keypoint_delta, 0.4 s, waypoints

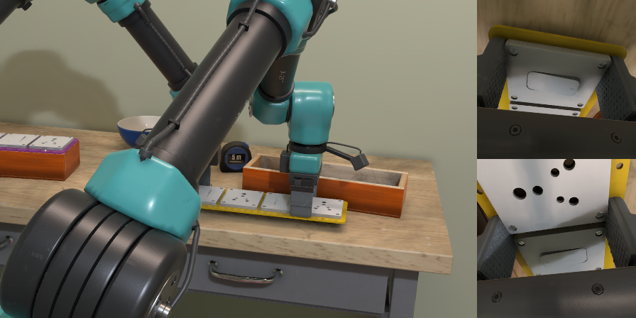R 140 471 1213, 0 100 0, -20 0 -98, 82. L -70 471 1255, 0 100 0, 20 0 98, 82. Camera 506, 1 31 95, 100 -3 0

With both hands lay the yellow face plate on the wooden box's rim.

R502437502498500490502500510 L502437502498500490502500510
